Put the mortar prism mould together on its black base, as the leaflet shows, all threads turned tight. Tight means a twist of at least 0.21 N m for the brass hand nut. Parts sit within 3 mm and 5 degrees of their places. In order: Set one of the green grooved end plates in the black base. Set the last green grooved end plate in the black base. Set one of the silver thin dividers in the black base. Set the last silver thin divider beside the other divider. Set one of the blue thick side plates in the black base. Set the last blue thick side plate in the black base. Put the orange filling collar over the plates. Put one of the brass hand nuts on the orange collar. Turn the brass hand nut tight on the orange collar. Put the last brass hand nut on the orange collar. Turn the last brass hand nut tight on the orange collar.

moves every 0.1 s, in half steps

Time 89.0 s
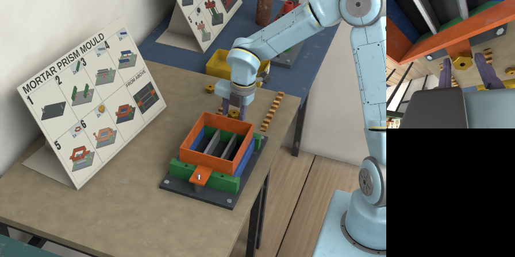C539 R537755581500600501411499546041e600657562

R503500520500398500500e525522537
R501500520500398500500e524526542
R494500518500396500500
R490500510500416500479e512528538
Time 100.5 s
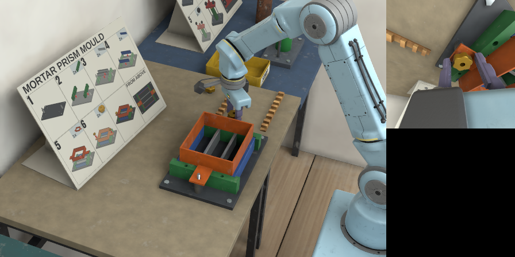C539 R530755587500600499547499412041e576655542

R485502487500388500500
R490502483498390499500
R493502483498392499500e521500519
R497500480500390500500
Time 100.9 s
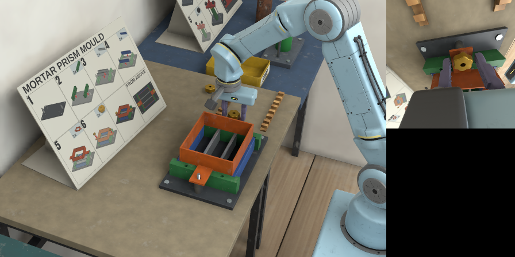C539 R527755584500600500597499477041e579655546

R501500481500392500500
R502500480498390499500
R507500483498390499500
R512500484499390502500
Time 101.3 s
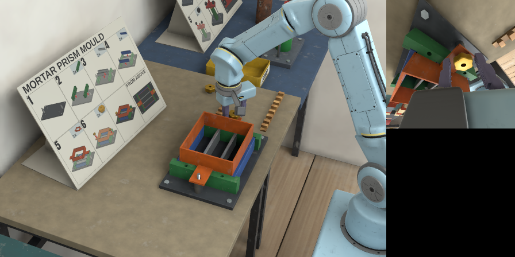C539 R528755580501600500582499558041e584655549

R514498488499392502500
R519500491500388500500e532498520
R519500494500388500500
R520500499500392500500
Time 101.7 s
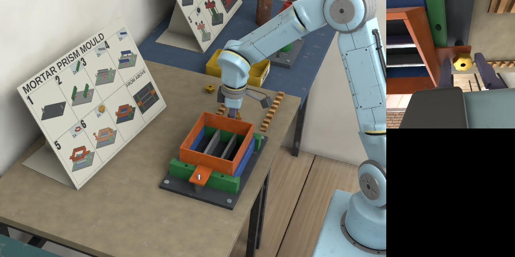C539 R532755578501600500511500599041e590654553

R518500503500396500500
R518500506500396500500
R516500509499396502500
R514500512499396502500
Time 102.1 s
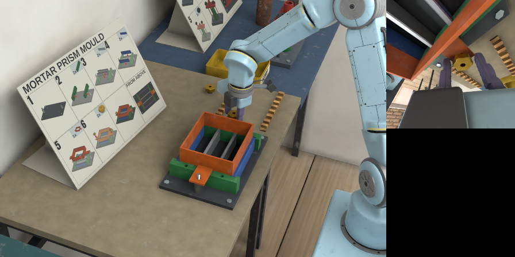C539 R535755579500600501444499583041e596655558

R513500516500396500500e531516536
R509500519500396500500
R503502520500398500500
R497502518500398500500
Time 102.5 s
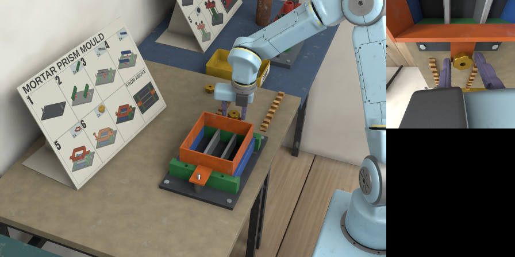C539 R538755582500600501401499517041e602658565

R493500517500396500500
R492500511500418500479
R492500504500462500500
hold
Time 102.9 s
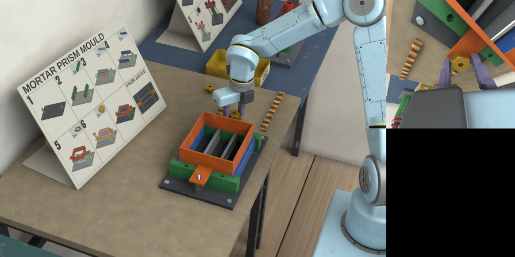C539 R536755585499600501412500453035e604662571

hold
hold
hold
R502500494500542500500
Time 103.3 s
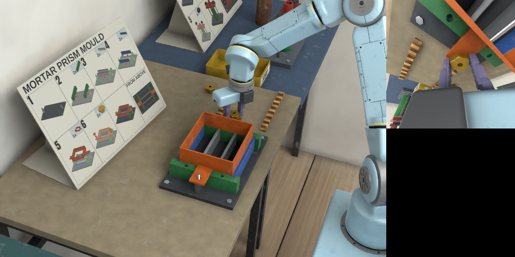C539 R536755585499600501412500452032e604662571

R504500488500586500500e490484476
R502500484500602500500
R499500484500604500500
R496500485500604500500
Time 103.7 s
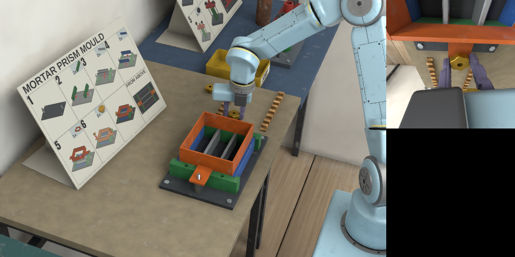C539 R537755582500600501403500523032e601658564

R492500487500604500500
R489500487500606500500
R487500491500606500500
R486500492500604500500
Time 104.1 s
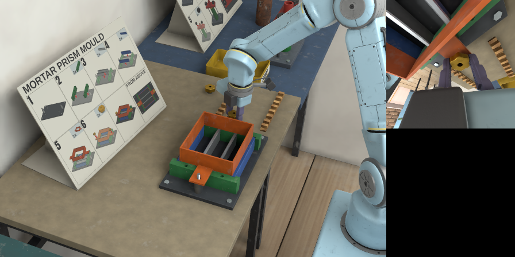C539 R535755580500600501449499586032e595655557

R483500496500606500500e472496480
R484500498501606498500e474500484
R482500502501608498500
R484500506500606500500
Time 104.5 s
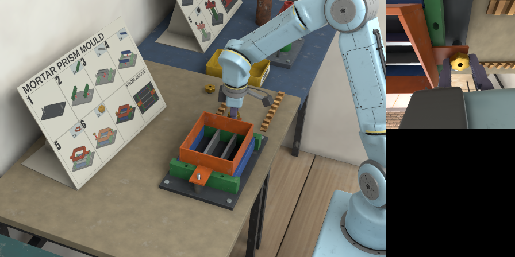C539 R532755579501600500528500596032e589654553

R484500508500606500500
R487500511500604500500
R490500515500604500500
R494500515501604498500
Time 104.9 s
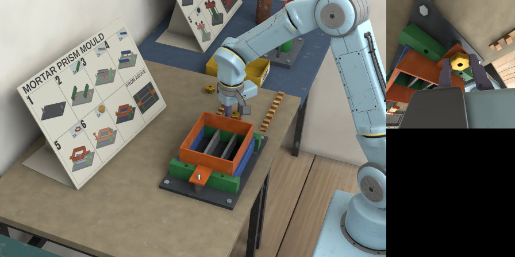C539 R529755580500600499583500555032e584654549

R496500517501606498500
R500500517501608498500e483502490
R503500517501606498500
R508500516501606498500
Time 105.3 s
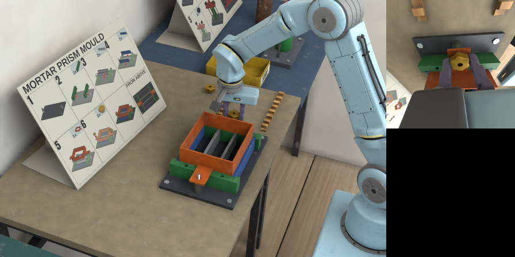C539 R529755583500600499597500477032e580655546

R510500514501604498500
R512500511501592498500
R511500508501576498500
R509500504501556498500
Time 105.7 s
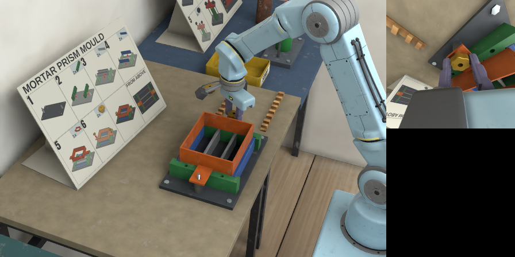C539 R530755586499600499552500415032e577655542

R507500500500540500500
R503500500500522500500
hold
hold
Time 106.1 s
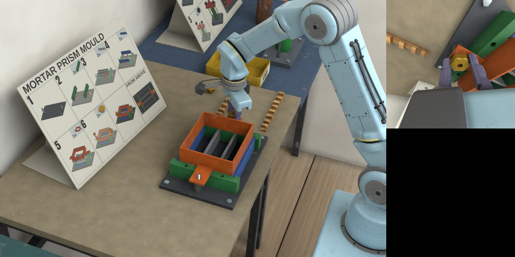C539 R531756587500600500536500407031e576655541

R498502503499500502513
R497502508
hold
hold
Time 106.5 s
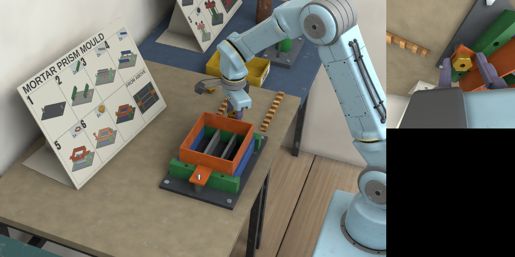C539 R531756587499600499536500407043e576655542

hold
hold
hold
R499484502
R498468506498498499500
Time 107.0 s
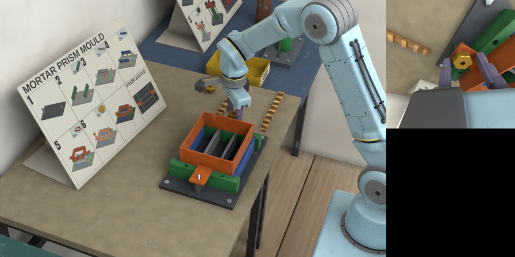C539 R531753588499600499536500407044e576655542

R498450506
R496442512500492500500
R485454541500470500500
R474478575500448500503e491528555
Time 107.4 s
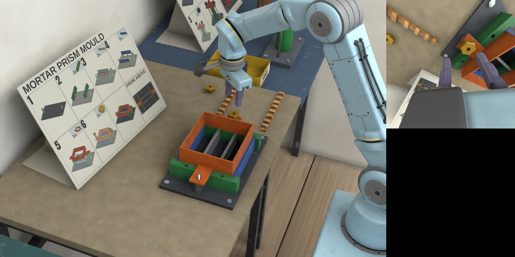C539 R529743592499600499546499411044e578654542

R463504597501432498500e479548578
R463520604501424498500
R458532608500422500500
R460536604500426500503
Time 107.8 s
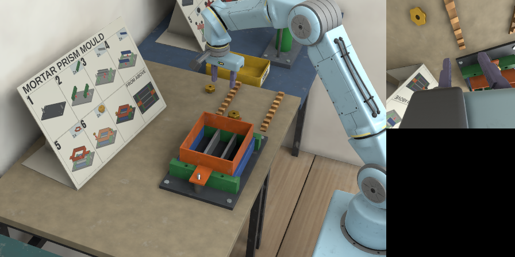C539 R521746614500600499586499448047e573667560

R462538598502430501500
R466540586502436501500
R476534564502452501500
R484530543502468501500
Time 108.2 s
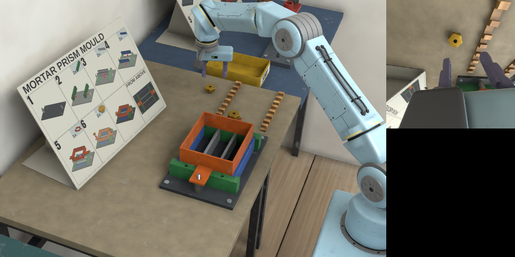C539 R514755634500600500600500495050e567685575

R489520522502484501500
R494512508503494500500
R498506503
R500502500500500500500
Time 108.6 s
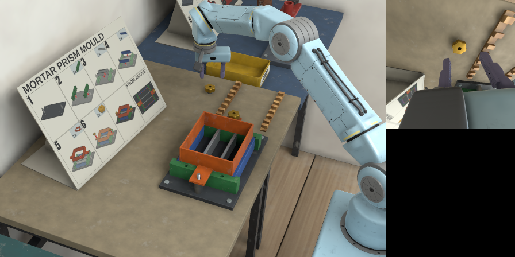C539 R512757636500600501600500501050e566689577

hold
hold
R498522499
R500544497499500502497
